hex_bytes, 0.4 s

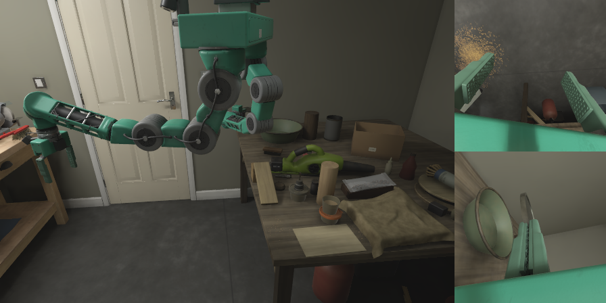R 107 486 1685, 50 1 87, 0 -100 1, 1. L -619 453 837, 0 100 0, 26 0 97, 104. Base. Camera 771, -1 42 91, 100 3 0

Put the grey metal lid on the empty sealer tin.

800800800800800800FFF800800800800800800000487713846
